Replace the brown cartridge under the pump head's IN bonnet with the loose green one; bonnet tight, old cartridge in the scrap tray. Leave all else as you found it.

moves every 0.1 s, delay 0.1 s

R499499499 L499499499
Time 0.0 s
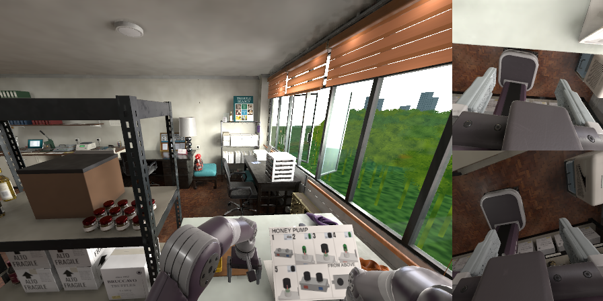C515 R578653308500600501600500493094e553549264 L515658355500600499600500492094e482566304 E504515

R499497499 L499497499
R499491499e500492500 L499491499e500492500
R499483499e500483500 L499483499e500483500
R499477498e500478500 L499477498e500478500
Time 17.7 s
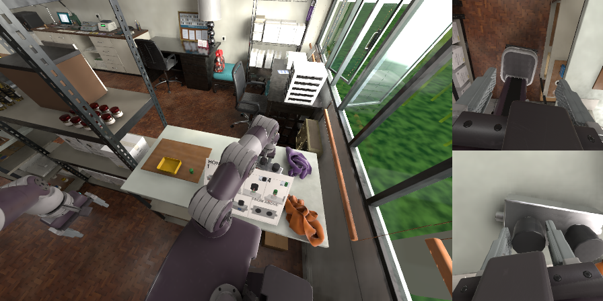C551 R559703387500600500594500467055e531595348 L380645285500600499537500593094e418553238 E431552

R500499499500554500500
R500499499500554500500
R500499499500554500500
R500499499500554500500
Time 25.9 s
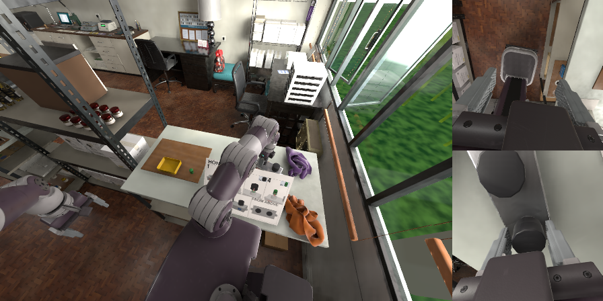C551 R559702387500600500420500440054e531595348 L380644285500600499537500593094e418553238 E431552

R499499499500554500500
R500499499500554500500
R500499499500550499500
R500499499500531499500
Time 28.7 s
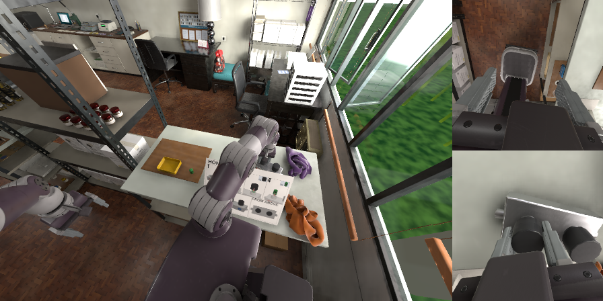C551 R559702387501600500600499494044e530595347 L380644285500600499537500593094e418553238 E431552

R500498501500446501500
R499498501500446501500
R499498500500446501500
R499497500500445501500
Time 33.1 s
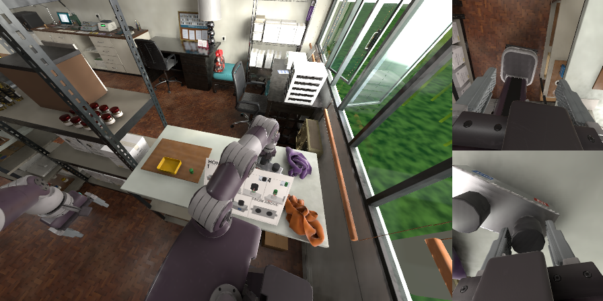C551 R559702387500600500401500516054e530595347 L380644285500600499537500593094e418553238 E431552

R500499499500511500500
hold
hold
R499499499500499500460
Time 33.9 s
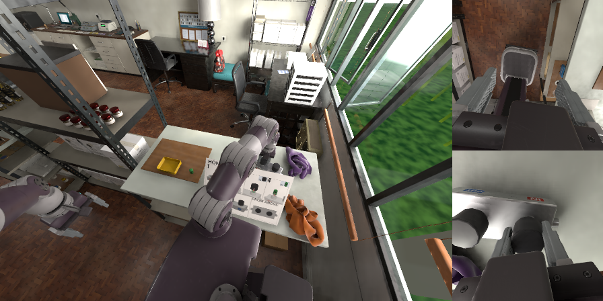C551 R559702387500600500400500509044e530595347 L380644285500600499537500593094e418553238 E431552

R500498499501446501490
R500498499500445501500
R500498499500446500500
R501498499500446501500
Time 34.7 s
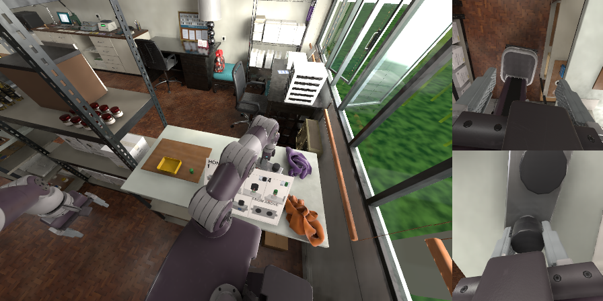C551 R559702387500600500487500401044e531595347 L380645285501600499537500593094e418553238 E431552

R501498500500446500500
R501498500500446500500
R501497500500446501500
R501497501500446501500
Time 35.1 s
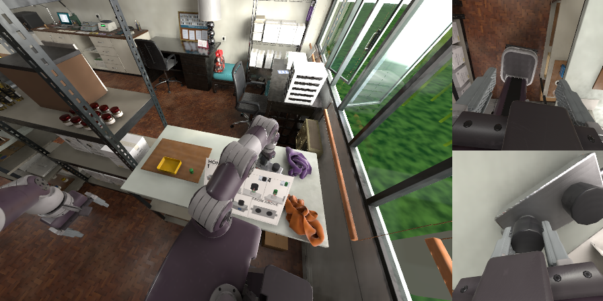C551 R559702387500600500564500423044e530595347 L380644285501600499537500593094e418553238 E431552

R501497501501446500500
R500497501501445500500
R500497501501445501500
R500497501501446501500
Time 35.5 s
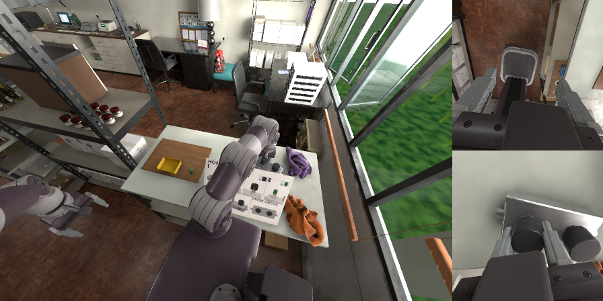C551 R559702386501600500600499504044e530595347 L380644285500600499537500593094e418553238 E431552

R500497501500446501500
R500497501500446500500
R499497501500449500500e501498503 Le500501501
R499497501500468500500
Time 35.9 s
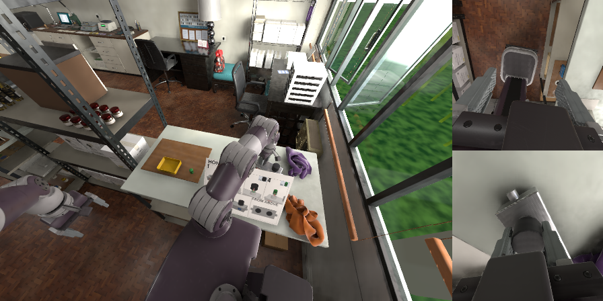C551 R559702387501600500566500575044e530594348 L380644285500600499537500593094e418553238 E431552

hold
hold
hold
R499499499500500500500
hold
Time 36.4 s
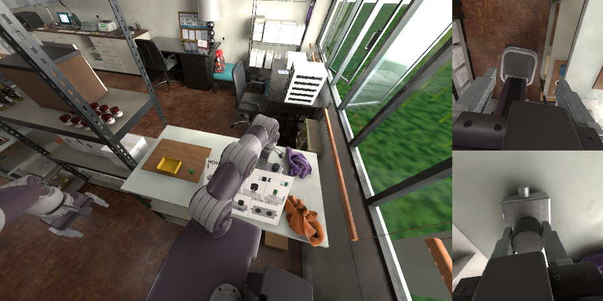C551 R559702387501600500550500587044e530594348 L379644285500600499537500593094e418553238 E431552

hold
hold
R500499499500500500500
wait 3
R499498500500501500514
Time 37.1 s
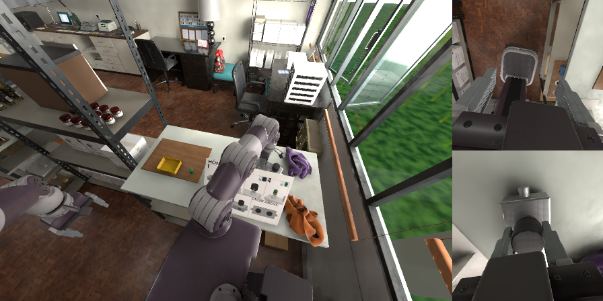C551 R559702386501600500550500587044e531594348 L380644285501600499537500593094e418553238 E431552

R499497500500506500511
R499498500500523500500
R499499499500540500500
R500499498500548500500
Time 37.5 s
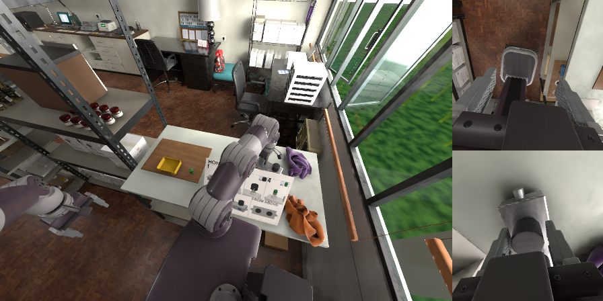C551 R559701387500600500575500566055e530594348 L380644285500600499537500593094e418553238 E431552

R500499499500550500500
R500499499500551500500
R500499499500550500500
R500499499500550500500
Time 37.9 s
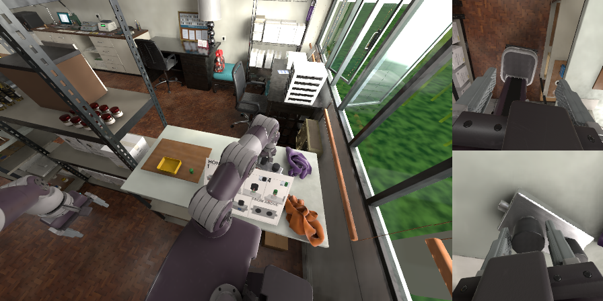C551 R559701387500600500600500496055e531594347 L380644285500600499537500593094e418553238 E431552

R499499499500550500500
R499499499500550500500
R500499499500550499500
R500499498500550499500
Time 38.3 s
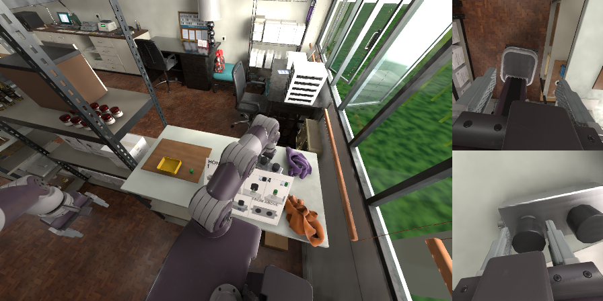C551 R559701387500600500576500435055e531594347 L380644285500600499537500593094e418553238 E431552

R500499499500550500500
R500499499500550500500
R500500499500550500500
R499499499500550500500
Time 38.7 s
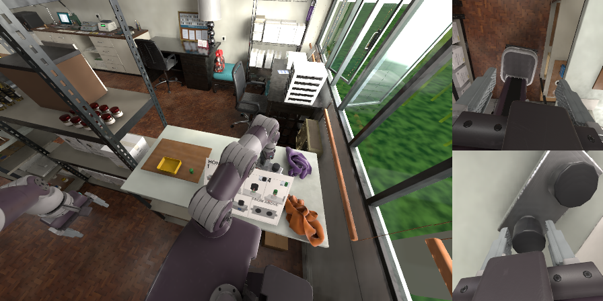C551 R559701387500600500501500400055e530594347 L380644285500600499537500593094e418553238 E431552

R500499498500550500500
R500499499500550500500
R500499499500550499500
R499499499500550499500
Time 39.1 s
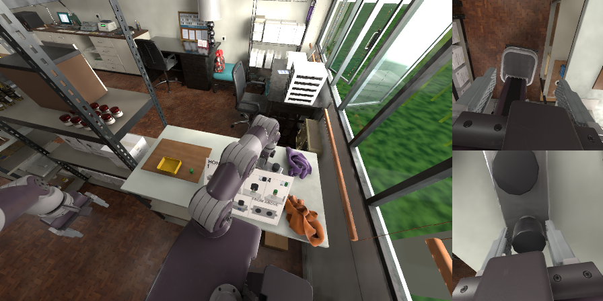C551 R559701387500600500439500421055e531594347 L380644285500600499537500593094e418553238 E431552

R499499499500550500500
R500499499500550500500
R500499499500547499500
R500499499500529499500
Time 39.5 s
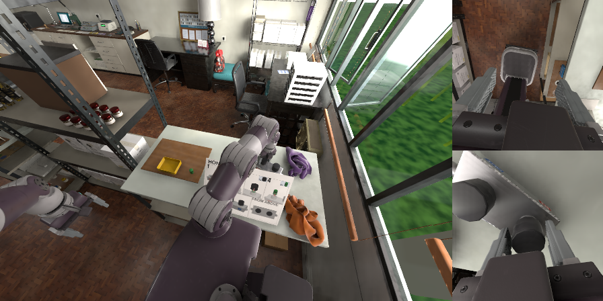C551 R559701387500600500401500484055e531594347 L380644285500600499537500593094e418553238 E431552

R500499499500510500500
hold
hold
R500499499500499500460
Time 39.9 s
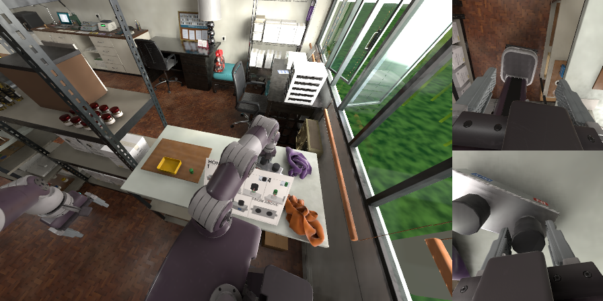C551 R559701387500600500400500501055e530595347 L380644285500600499537500593094e418553238 E431552

R499499499500494500460
R500499499501477500460
R500498499501459500490
R500498499500450500490
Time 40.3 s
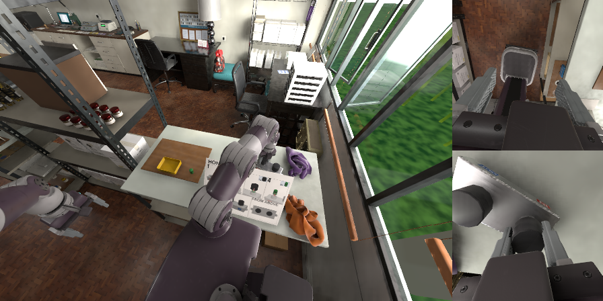C551 R559701387500600500403500477044e530594347 L380644285500600499537500593094e418553238 E431552

R500498499500448501490
R500498499500448501500
R500498499501449500500
R500498499501449500500
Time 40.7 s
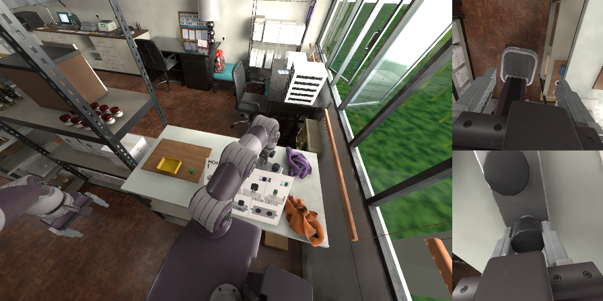C551 R559701387500600500455500411044e530594347 L380644285501600499537500593094e418553238 E431552

R500498499500452500500
R500499499500470500500
hold
hold
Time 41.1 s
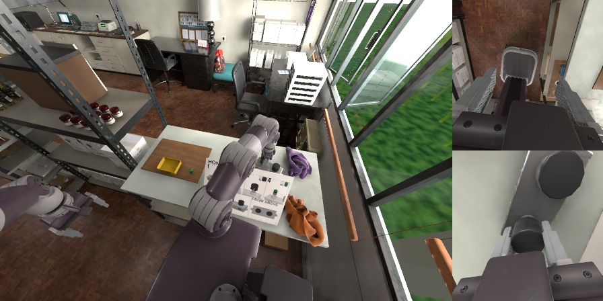C551 R559701387500600500500500400044e530594347 L380644285500600499537500593094e418553238 E431552

hold
R500488499500497500500
R499477500500493500500
R492473504500490500500
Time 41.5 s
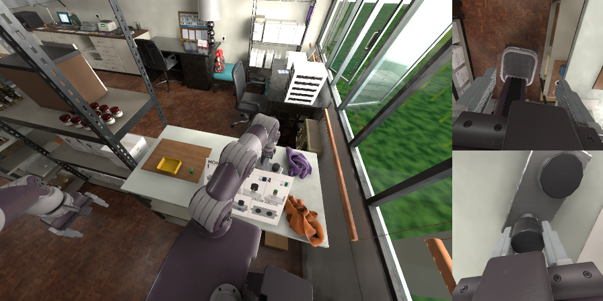C551 R559696387501600501504501400044e529590346 L380644285500600499537500593094e418553238 E431552

R482475509500488501500
R470484517499486501500
R461495524499485500500
R458505526500484500500
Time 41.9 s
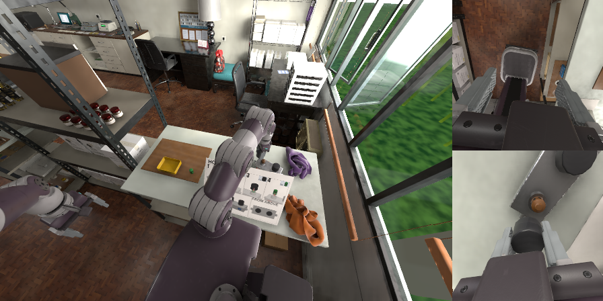C551 R547690394501600500525499403044e522586350 L380644285500600500537500593094e418553238 E431552

R462512523501483501500
R473525515501483501500
R486538507501484500500
R495542502501486500500
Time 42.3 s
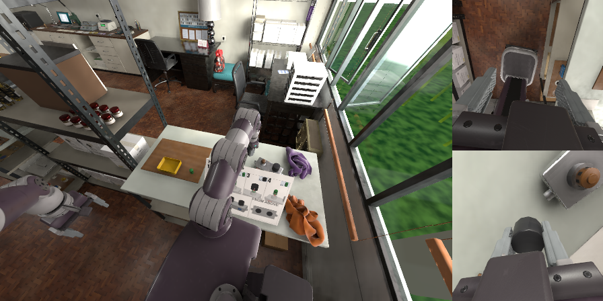C551 R535698401500600499546499411044e516591354 L380645285501600499537500593094e419553238 E431552

R500539500501489500500
R501531499501491500500
R501522498501493500500
R501512498
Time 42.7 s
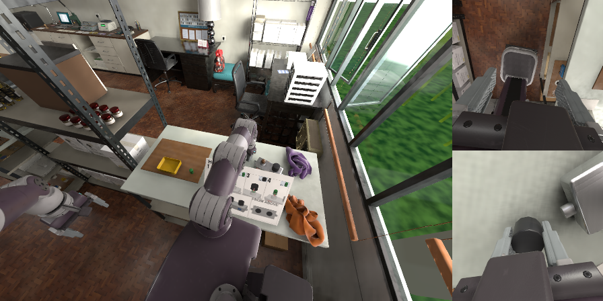C552 R535715402500600500560500420044e516608357 L380644285501600499537500593094e418553238 E431552

R500505498501499500500
hold
hold
hold
